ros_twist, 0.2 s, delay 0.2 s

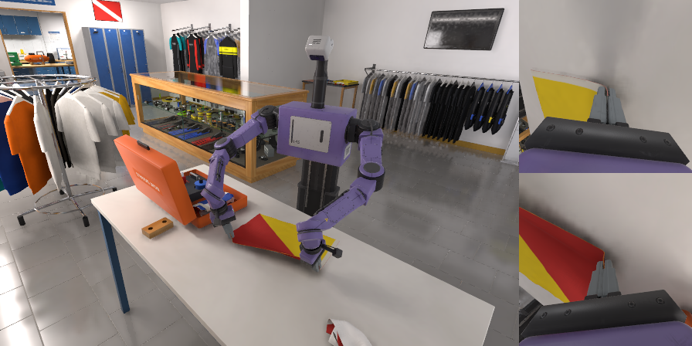R 565 -145 35, -20 24 -95, 63 -72 -31, 2. L 559 230 35, -36 7 -93, 91 -17 -37, 6. Base. Camera 1385 456 776, -79 -45 -41, -51 86 2

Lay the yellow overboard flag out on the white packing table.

right_twist: {linear: {x: 0.006, y: -0.007, z: -0.014}, angular: {x: 0.00, y: 0.00, z: 0.00}}
right_gripper: {position: 0.018}
left_twist: {linear: {x: 0.009, y: -0.005, z: -0.015}, angular: {x: 0.00, y: 0.00, z: 0.00}}
left_gripper: {position: 0.021}
cmd_vel: {linear: {x: 0.000, y: 0.000}, angular: {z: 0.00}}
